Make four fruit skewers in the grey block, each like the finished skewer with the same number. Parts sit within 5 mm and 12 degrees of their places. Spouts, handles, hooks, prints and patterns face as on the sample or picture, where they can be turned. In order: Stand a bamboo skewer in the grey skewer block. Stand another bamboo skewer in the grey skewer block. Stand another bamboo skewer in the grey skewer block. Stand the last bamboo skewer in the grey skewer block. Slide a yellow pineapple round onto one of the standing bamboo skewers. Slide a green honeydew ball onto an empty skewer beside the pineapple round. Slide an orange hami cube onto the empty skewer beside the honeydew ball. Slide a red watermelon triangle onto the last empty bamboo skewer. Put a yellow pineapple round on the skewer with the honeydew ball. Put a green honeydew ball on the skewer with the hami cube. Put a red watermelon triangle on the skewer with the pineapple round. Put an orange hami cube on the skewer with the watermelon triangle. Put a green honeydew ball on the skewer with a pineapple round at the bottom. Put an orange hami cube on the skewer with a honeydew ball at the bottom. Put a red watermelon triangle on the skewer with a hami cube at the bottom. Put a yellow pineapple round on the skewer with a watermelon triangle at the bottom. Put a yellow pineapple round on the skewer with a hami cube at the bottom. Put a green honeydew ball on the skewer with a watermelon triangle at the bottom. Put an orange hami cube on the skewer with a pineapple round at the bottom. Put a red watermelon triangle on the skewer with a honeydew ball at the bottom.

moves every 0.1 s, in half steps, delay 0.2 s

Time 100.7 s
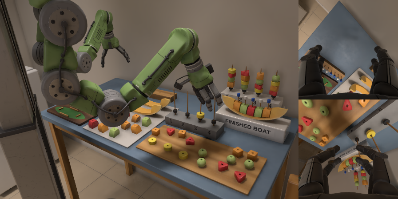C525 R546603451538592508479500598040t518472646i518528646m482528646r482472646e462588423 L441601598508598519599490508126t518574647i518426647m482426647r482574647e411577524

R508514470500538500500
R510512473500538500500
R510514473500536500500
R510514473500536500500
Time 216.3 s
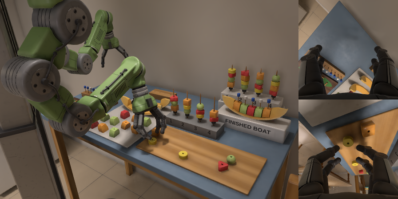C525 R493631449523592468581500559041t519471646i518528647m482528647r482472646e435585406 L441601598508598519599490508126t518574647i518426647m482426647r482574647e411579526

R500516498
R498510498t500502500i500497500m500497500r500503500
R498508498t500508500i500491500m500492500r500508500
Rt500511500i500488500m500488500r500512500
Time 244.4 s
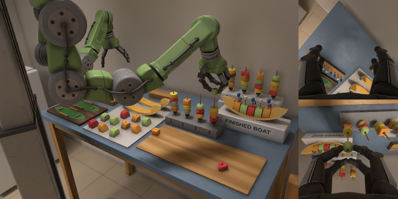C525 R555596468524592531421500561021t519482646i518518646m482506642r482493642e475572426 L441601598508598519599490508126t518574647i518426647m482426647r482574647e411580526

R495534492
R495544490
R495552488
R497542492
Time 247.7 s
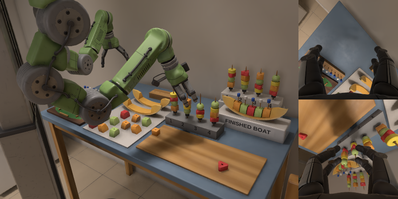C525 R526604464539592507483500598037t518473646i518526646m482526646r482473646e448584420 L441601598508598519599490508126t518574647i518426647m482426647r482574647e412580526

R464516502500536500500
R462518501500536500500
R462520503500536502500
R464520504500536502500
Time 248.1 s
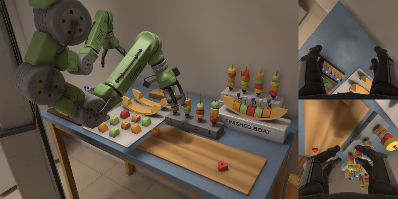C525 R518608464539592496510500599037t518473646i518526646m482526646r482473646e445585418 L441601598508598519599490508126t518574647i518426647m482426647r482574647e412580526

R464520504500536500500
R462520503500536500500
R458526503502536500500
R452530505502536500500
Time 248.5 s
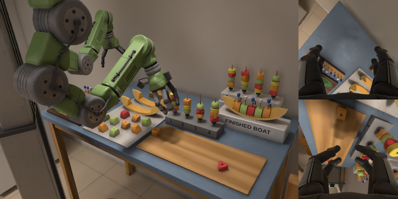C525 R510612465537592485537500593037t518473646i518526646m482526646r482473646e444585418 L441601598508598519599490508126t518574647i518426647m482426647r482574647e412580526

R450536505500530502500
R450540505500520502500
R462536503500512500500
R478528498
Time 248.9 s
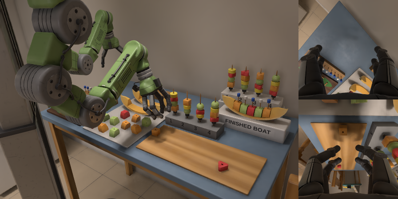C525 R500619466532592476560500580037t518473646i518526646m482526646r482473646e443585418 L441601598508598519599490508126t518574647i518426647m482426647r482574647e412580526

R490518497
R496508498
hold
hold
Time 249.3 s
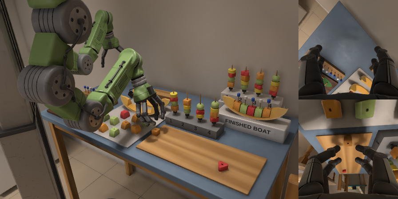C525 R495625466530592474565500576037t518473646i518526646m482526646r482473646e442588416 L441601598508598519599490508126t518574647i518426647m482426647r482574647e412580526

hold
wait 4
R502502496
R505504492
R507510488e496502494
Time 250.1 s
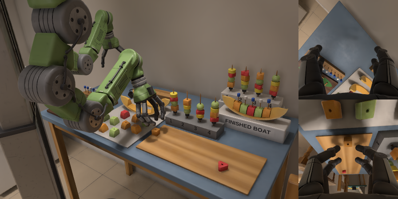C525 R495626466530592475564500577037t518473646i518526646m482526646r482473646e442588416 L441601598508598519599490508126t518574647i518426647m482426647r482574647e412580526

R509516487e497502492
R509522489500498500500e496504494
R509524491e496510494
R504524494
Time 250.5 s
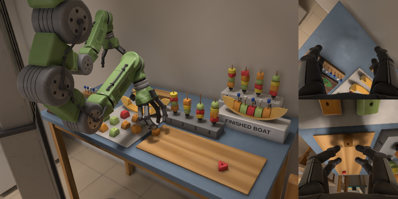C525 R497629464530592475564500577037t518473646i518526646m482526646r482473646e442589415 L441601598508598519599490508126t518574647i518426647m482426647r482574647e412580526

R500522498
R498516498
R498512498t500502500i500498500m500498500r500502500
R498508498t500508500i500492500m500493500r500508500
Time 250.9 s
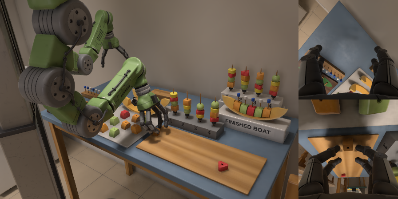C525 R498634464530592475564500577037t518473646i518526646m482526646r482473646e441591414 L441601598508598519599490508126t518574647i518426647m482426647r482574647e412580526

Rt500511500i500489500m500489500r500511500
R500500498t500508500i500493500m500493500r500508500
Rt500502499i500495499m500495499r500505499
Rt500506497i500489496m500492497r500508497
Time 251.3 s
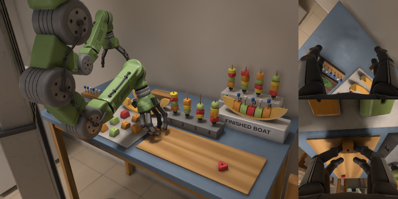C525 R497636464530592475564500577023t518481647i518520647m482519646r482481646e441592414 L441601598508598519599490508126t518574647i518426647m482426647r482574647e412581526

Rt500510495i500484493m500487494r500512494
Rt500510496i500485494
Rt500512496i500484494m500492497r500508497
hold
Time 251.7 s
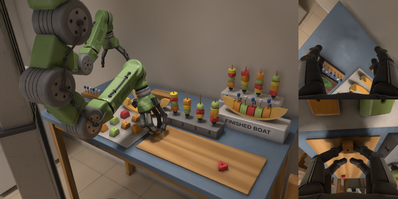C525 R498636464530592475564500577020t518482646i518518646m482508642r482491642e441592414 L441601598508598519599490508126t518574647i518426647m482426647r482574647e412581526

hold
R498492500
R498484500
R502474498
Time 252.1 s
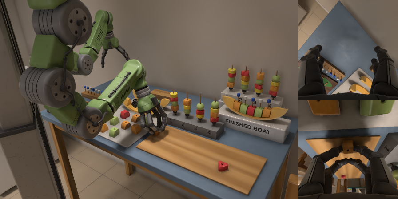C525 R498635464530592475564500577020t518482646i518518646m482506642r482493642e441592414 L441601598508598519599490508126t518574647i518426647m482426647r482574647e412581526

R510466501502498500500
R522458504500492500500
R532454506500486500500
R538454507500478500500
